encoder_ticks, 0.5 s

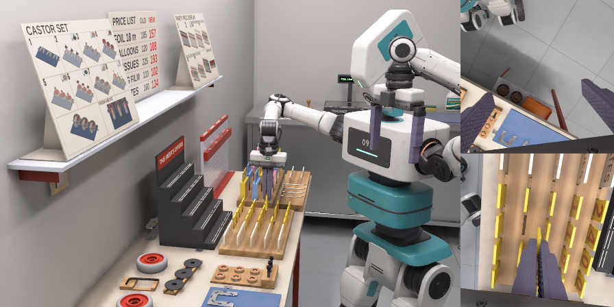R joints 119 70 -116 128 -82 86 5, 349 -293 129, 1 -2 -100, 78 -63 2, 4. L joints 163 49 -122 93 -44 115 -138, 329 300 443, 0 0 -100, 0 100 0, 128. Torso joints 383. Base. Camera 1277 1258 807, -43 -86 -27, -89 45 -1
3403,2843,726,3507,1110,3021,2104,4,3907,2609,662,3111,1549,3360,473,128,383,0,0,2048

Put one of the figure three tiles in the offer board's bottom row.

3408,2871,707,3325,1066,3052,1898,0,3906,2609,662,3113,1549,3358,473,128,384,0,0,2048
